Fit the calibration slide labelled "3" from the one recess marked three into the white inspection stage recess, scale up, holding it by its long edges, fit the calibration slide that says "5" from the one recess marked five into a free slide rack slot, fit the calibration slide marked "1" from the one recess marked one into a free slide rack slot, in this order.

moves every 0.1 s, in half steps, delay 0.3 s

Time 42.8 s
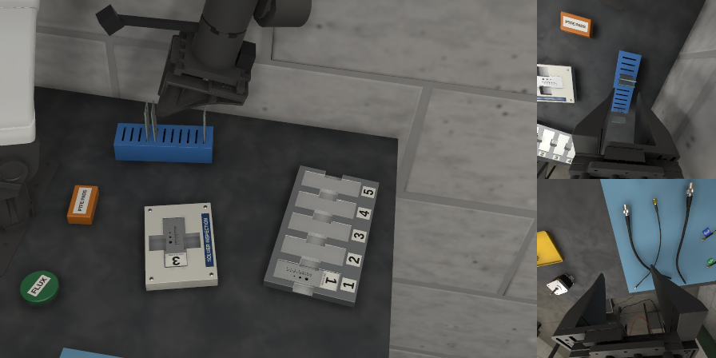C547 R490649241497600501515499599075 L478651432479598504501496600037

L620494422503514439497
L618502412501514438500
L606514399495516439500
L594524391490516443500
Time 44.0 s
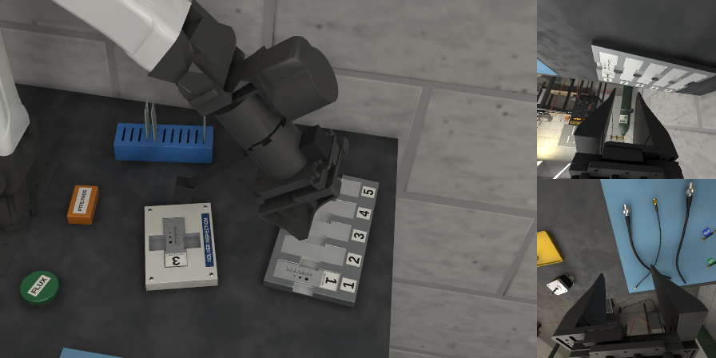C547 R490649241497600501515499599075 L525661383568572486523498597034

L494524491
L492518494499502502500
hold
hold
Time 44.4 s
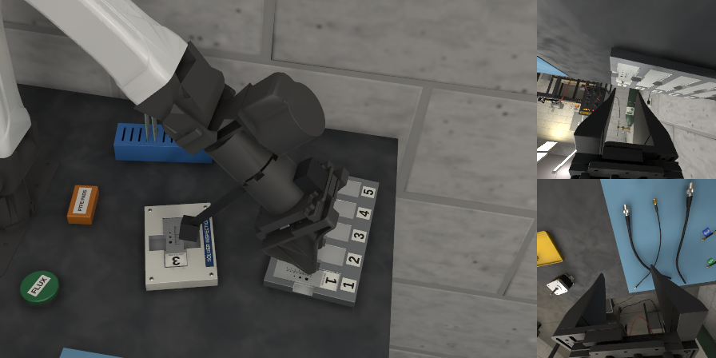C547 R490649241497600501515499599075 L526665379571568482525499597034

hold
L496516493
L496524491500500502500
L495532489
L494534491
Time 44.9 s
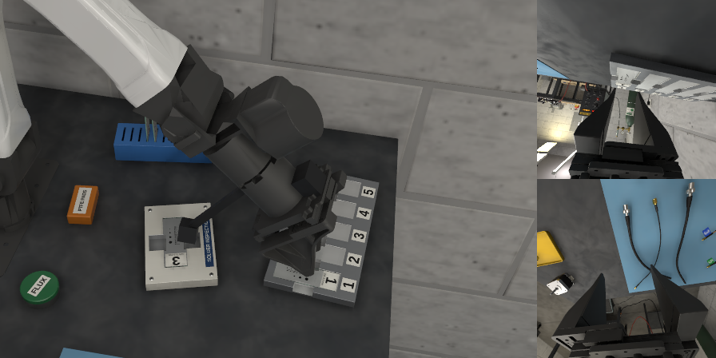C547 R490649241497600501515499599075 L526665379571568482525499597034

L497530495
L498526499500498500500
L498518499
hold
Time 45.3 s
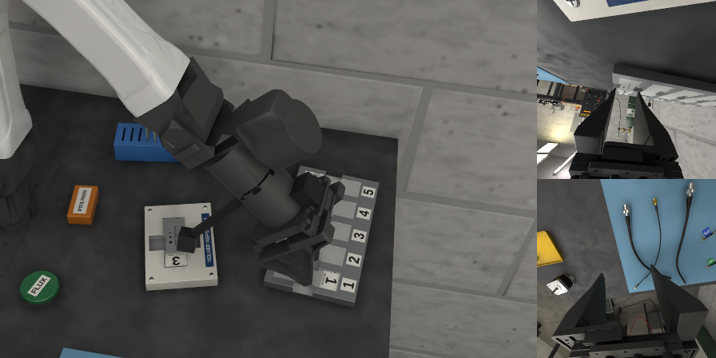C547 R490649241497600501515499599075 L525670377571568482526499597034

hold
L492518500501500506500
L488520501
L488520501
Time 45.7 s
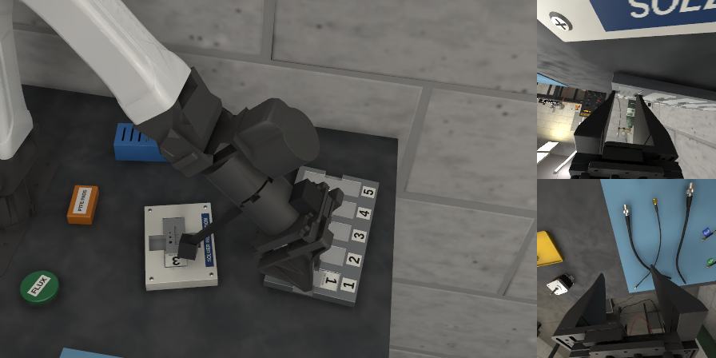C547 R490649241497600501515499599075 L526671377572567482526499597034

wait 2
L494502500501500504500
L500488498500498500500
L498496500500498502500
L494508501501498504500
L492514500
L492518500
hold
L490520502501500506500
hold
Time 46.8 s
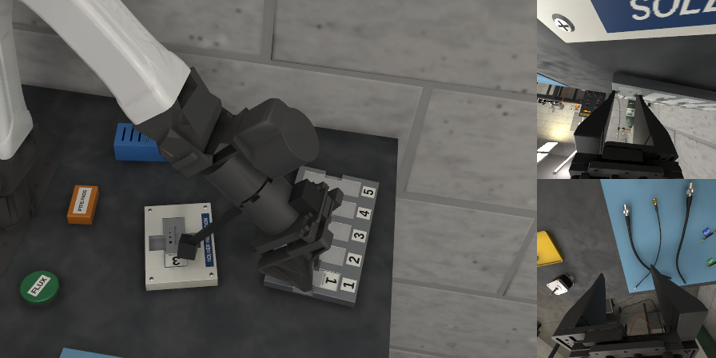C547 R490649241497600501515499599075 L526671377572567482525499597034

L490518501
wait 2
L496502501500500502500
L500488500500500500500
L496496499501500504500
L492508500500500506500
L492514500
L491518498
L492520500
